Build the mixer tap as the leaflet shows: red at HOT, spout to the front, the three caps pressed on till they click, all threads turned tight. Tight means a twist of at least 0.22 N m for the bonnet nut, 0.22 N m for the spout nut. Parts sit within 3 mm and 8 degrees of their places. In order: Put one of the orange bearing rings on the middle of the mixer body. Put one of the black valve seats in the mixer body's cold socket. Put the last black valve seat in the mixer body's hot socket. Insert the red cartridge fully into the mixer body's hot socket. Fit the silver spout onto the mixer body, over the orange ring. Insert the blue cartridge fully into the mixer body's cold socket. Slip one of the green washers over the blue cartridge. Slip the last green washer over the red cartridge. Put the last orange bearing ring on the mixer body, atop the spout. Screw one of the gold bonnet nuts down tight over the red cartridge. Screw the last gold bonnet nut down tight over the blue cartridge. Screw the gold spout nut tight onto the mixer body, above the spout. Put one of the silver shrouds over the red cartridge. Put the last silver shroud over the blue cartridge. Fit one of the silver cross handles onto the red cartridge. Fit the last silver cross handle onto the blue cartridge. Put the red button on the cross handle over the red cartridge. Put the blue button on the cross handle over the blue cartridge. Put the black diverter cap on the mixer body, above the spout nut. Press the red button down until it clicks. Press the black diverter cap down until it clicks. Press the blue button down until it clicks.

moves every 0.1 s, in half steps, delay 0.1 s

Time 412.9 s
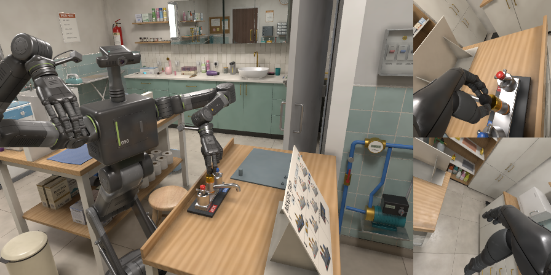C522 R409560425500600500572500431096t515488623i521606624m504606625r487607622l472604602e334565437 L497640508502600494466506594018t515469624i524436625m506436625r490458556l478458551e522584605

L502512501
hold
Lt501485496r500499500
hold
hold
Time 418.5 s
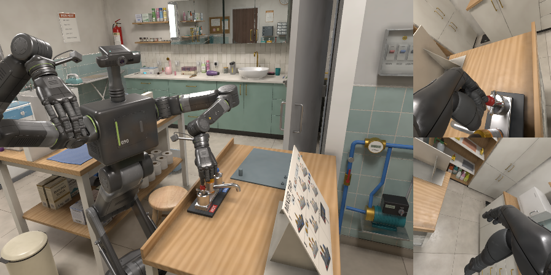C522 R408560424500600500572500431096t515488623i521606624m504606625r487607622l472604602e334565437 L491645490501600499476501597000t521456581i518453624m506456574r490460566l478462559e523582582

L502528508i499497501
L503534511
L504540514
L502540517
L502540520i499495502
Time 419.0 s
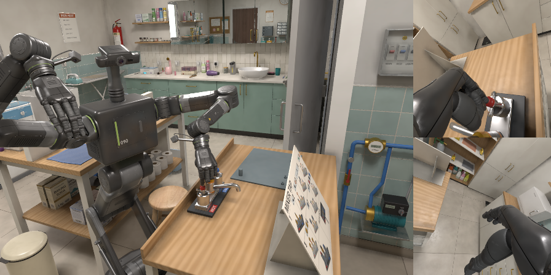C522 R408560425500600500572500431096t515488623i521606624m504606625r487607622l472604602e334565437 L491645489501600497476504597000t521456581i518455623m506456574r490460566l478462559e524583583

L505540519i499495502
L508540514i499495502
L509542508i499497501
L504542505
L500540509i499496501
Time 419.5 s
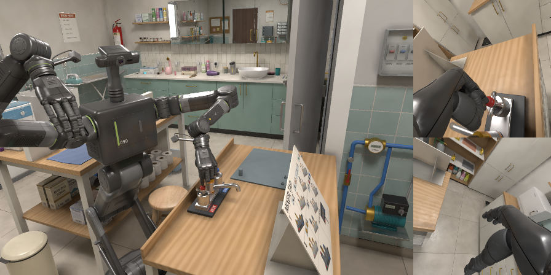C522 R408560425500600500572500431096t515488623i521606624m504606625r487607622l472604602e334565437 L491645489501600496476504597000t521456581i518456623m506456574r490460566l478462559e524583583

L497540514i499496501
L497540517i499495502
L502542517i499495502
hold
Li499496501
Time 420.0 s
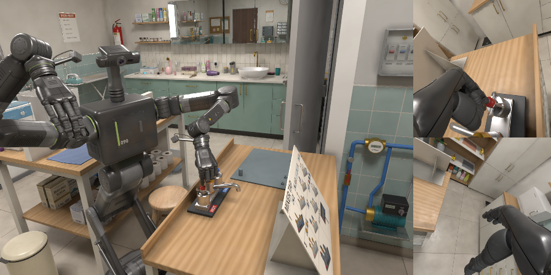C522 R408560425500600500572500431096t515488623i521606624m504606625r487607622l472604602e334565437 L491645489501600496476504597000t521456581i518456623m506456574r490460566l478462559e524583583

hold
hold
L499524513i499495502
L499506511i499496502
L498488508i500498501
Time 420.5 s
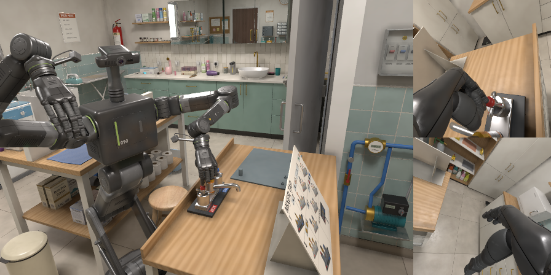C522 R408560425500600500572500431096t515488623i521606624m504606625r487607622l472604602e334565437 L491645490500600498476502597000t521456581i517453624m506456574r490460566l478462559e524583583

L501476505i500501500
L506470510502498501500i500502499
L509476524500494500500i500501500e498482524
L518478545500488500500i500499500
L525476561500484500500
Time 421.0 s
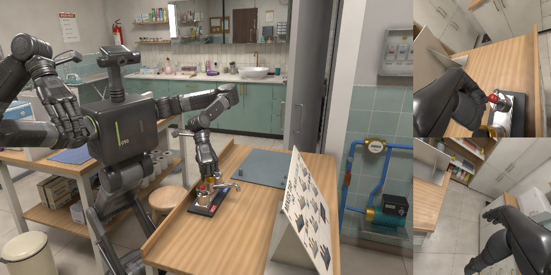C522 R408560424500600500572500431096t515488623i521606624m504606625r487607622l472604602e334565437 L493640495500600500471500596000t521456580i518454624m506456574r490460566l478462559e523580587

L529474570500484500500
L529476567502484501500
L524480555503488499500i500498501
L516486537503490499500
L507492520
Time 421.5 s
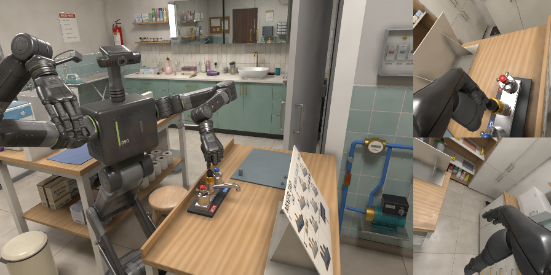C522 R409560425500600500572500431096t515488623i521606624m504606625r487607622l472604602e334565437 L499635508500600500461500592000t521456580i518453624m506456574r490460566l478462559e522579602

L503498506500498500500
Li499499500
L500500500
hold
L500502500
L498510499499502502500i500498501
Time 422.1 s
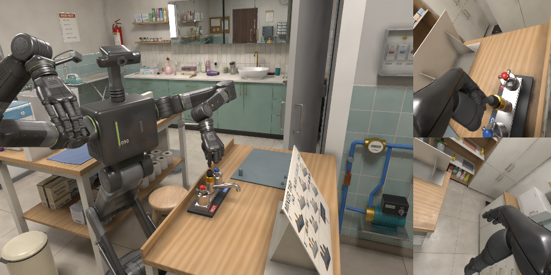C522 R409560424500600500572500431096t515488623i521606624m504606625r487607622l472604602e334565437 L499635508500600500461500592000t521456580i518454624m506456574r490460566l478462559e522580603

L497518498
L498520499
L501520503
L501522505
L500528507e501504503
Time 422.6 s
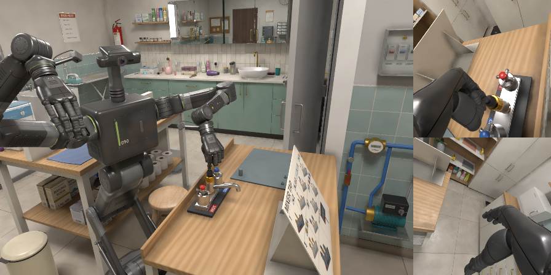C522 R408560424500600500572500431096t515488623i521606624m504606625r487607622l472604602e334565437 L498638507500600499461501592000t521456580i518454624m506456574r490460566l478462559e522581603

L501536510i499497501
L501538514i499496501
L499538518
L502538517i499496501
L508538514i499494502
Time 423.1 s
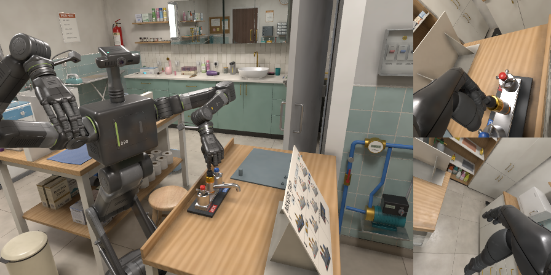C522 R408560424500600500572500431096t515488623i521606624m504606625r487607622l472604602e334565437 L498638507501600497462503592000t521457580i518455624m506456574r490460566l478462559e522581604

L508538509i499497501
L506538506i499494502
L501538505i498492503
L495536509
L496538511i498492502
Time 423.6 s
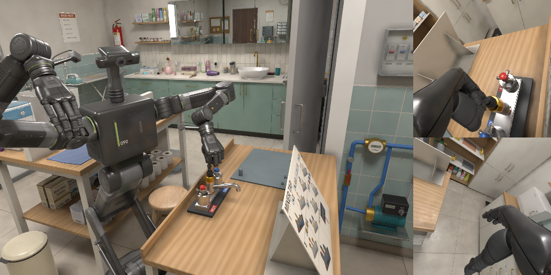C522 R408560425500600500572500431096t515488623i521606624m504606625r487607622l472604602e334565437 L499638507501600497461503592000t521456580i518456623m506456574r490460566l478462559e522581603

L499538513
hold
L501538514i498492503
hold
Li498490504
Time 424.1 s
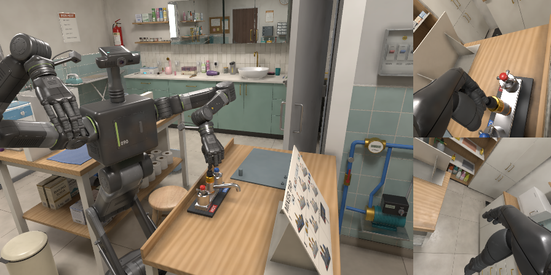C522 R408560424500600500572500431096t515488623i521606624m504606625r487607622l472604602e334565437 L499638507501600497462503592000t521456580i518455623m506456574r490460566l478462559e522581604

Li498491503
L500536512i498492503
L500522507i498493502
L500506504
L501488503i498491502
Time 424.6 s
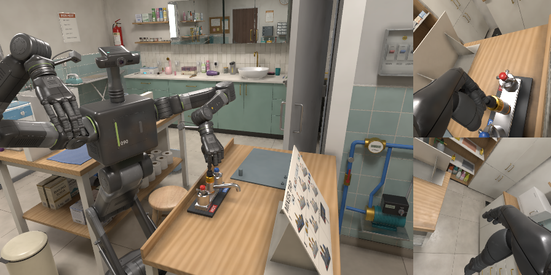C522 R408560425500600500572500431096t515488623i521606624m504606625r487607622l472604602e334565437 L498638508500600499461501592000t521456580i517453624m506456574r490460566l478462559e522581603

L502476501i498490502
L506478510501496498500i499495501
L509496524500492500500i500501500
L518514545500488500500i500503499
L525524561500484500500
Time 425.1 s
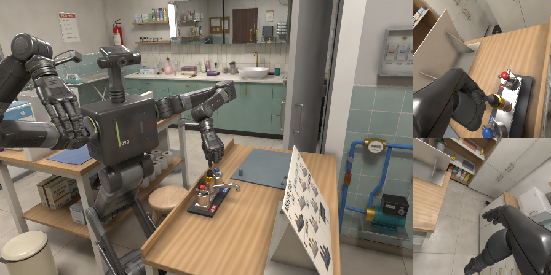C522 R408560424500600500572500431096t515488623i521606624m504606625r487607622l472604602e334565437 L499636510500600500458500591000t521456580i517451625m506456574r490460566l478462559e521581607

L528528569501480498500i500501500e484518569
L529526567501480498500
L523520552501484498500
L516514537500488500500
L508508518
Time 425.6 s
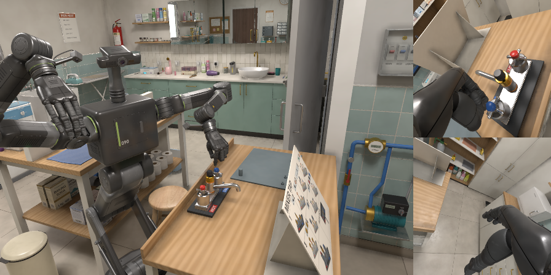C522 R409560425500600500572500431096t515488623i521606624m504606625r487607622l472604602e334565437 L505641524501600500446500584000t521456580i517453624m506456574r490460566l478462559e517586621

hold
hold
hold
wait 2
L499506497502502501500
L497516494
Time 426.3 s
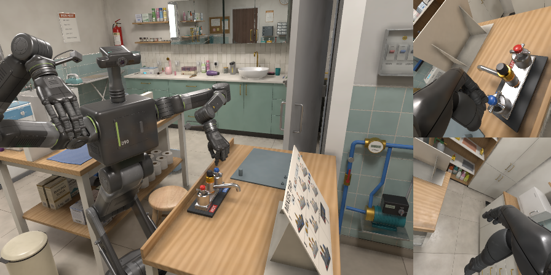C522 R409560425500600500572500431096t515488623i521606624m504606625r487607622l472604602e334565437 L506642526500600500445500583000t521456580i517453624m506456574r490460566l478462559e517586622

L496520495
L498520499
L501520503
L500524507
L500532509
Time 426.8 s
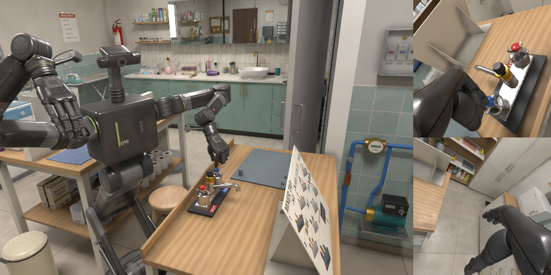C522 R408560425500600500572500431096t515488623i521606624m504606625r487607622l472604602e334565437 L505645525501600499446501584000t521456580i518455624m506456574r490460566l478462559e517587621

L500538512
L498538515
L497538517i499497501
L500538516i499497501
L506538513i499496501
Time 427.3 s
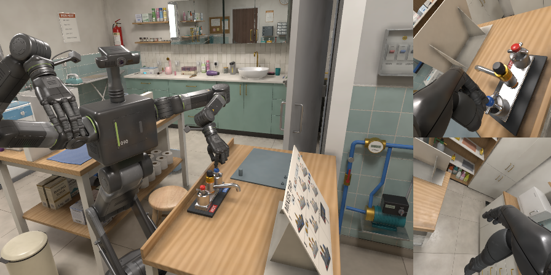C522 R408560424500600500572500431096t515488623i521606624m504606625r487607622l472604602e334565437 L506645525502600498446503584000t521457580i518455623m506456574r490460566l478462559e517588622

L507538508507500504500
L503538506i499494502
L496536507i499492503
L492536509i498490503
L493536512
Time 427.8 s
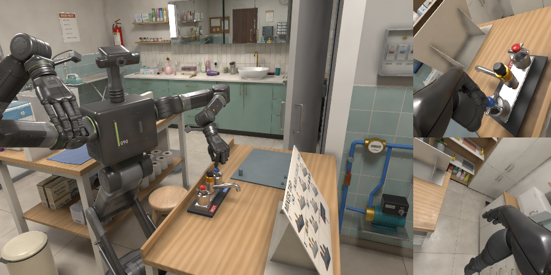C522 R408560425500600500572500431096t515488623i521606624m504606625r487607622l472604602e334565437 L506645525501600498446502584000t521457581i518456623m506456574r490460566l478462559e517588621

L498538512
Li498491503
Li498490503
hold
L500538512i499491503
hold
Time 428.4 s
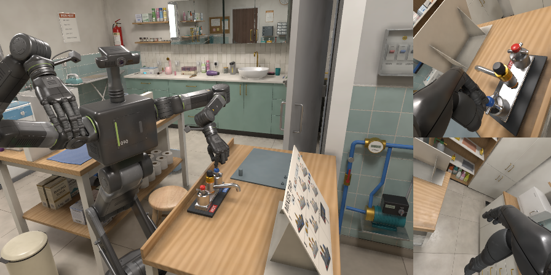C522 R408560425500600500572500431096t515488623i521606624m504606625r487607622l472604602e334565437 L506645525501600498446503584000t521457581i518455623m506456574r490460566l478462559e517588622

hold
L498522508i498489503
L497504505i498488503
L498488503i498488503
L503474499i498489503
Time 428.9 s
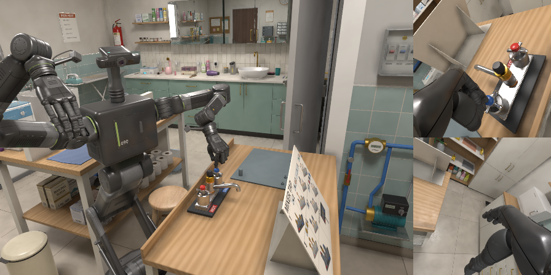C522 R409560425500600500572500431096t515488623i521606624m504606625r487607622l472604602e334565437 L505644525500600500446499584000t521456580i517449626m506456574r490460566l478462559e517588621

L507458504i499495501
L510450510i500503499e490484517
L518430522i501507498e483484534
L525412528i501504499e478482538
L531400531i501503499
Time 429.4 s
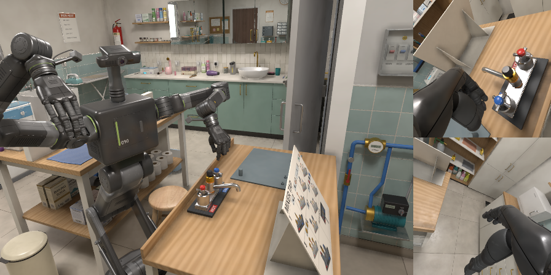C522 R408560425500600500572500431096t515488623i521606624m504606625r487607622l472604602e334565437 L508631528500600501446500584000t521456580i517450625m506456574r490460566l478462559e514584626

L531402531
L525420526500500500500
L515444518
L508470509
hold
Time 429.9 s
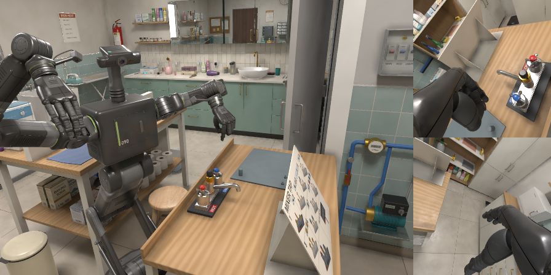C522 R409560425500600500572500431096t515488623i521606624m504606625r487607622l472604602e334565437 L513614534500600500446500584000t521456580i518452624m506456574r490460566l478462559e511583631

hold
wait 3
L501502498
hold
hold
hold
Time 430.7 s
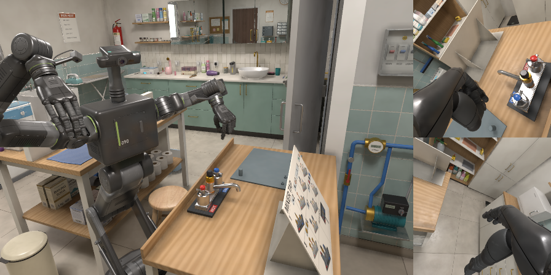C522 R409560425500600500572500431096t515488623i521606624m504606625r487607622l472604602e334565437 L513614534500600500446500584000t521456580i518452624m506456574r490460566l478462559e511583631

Li500501500
Lt500499508i499493502m500500504r500500501
Lt498508529i499474505m499498521r500501513l501501506
Lt496532542i501460503m498478542r499492537l500499527
Lt495551533i503451498m498445544r498456553l497475546
Lt497546515i504466496m499447528r498439541l493440537
